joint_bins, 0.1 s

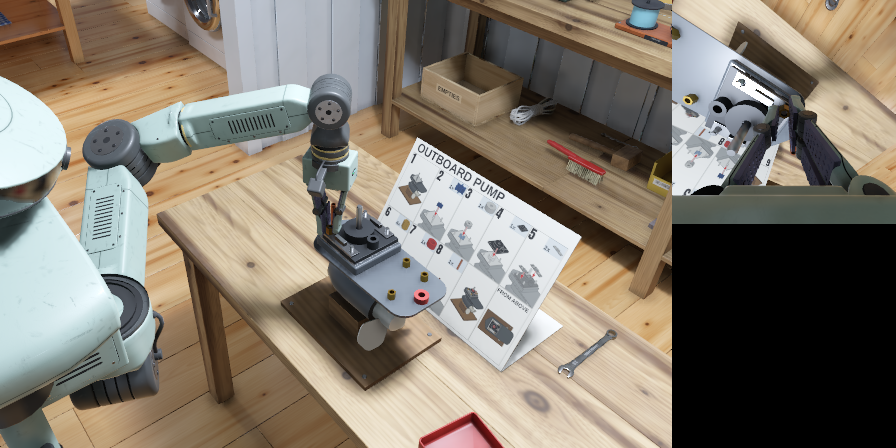R joints -67 107 71 103 69 104 105, 674 95 261, 0 0 -100, -55 83 0, 12. Torso joints 616. Base. Camera 112 -639 1008, 48 61 -63, 79 -61 0

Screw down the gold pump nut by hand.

127 131 130 128 126 126 173 17 128 128 128 128
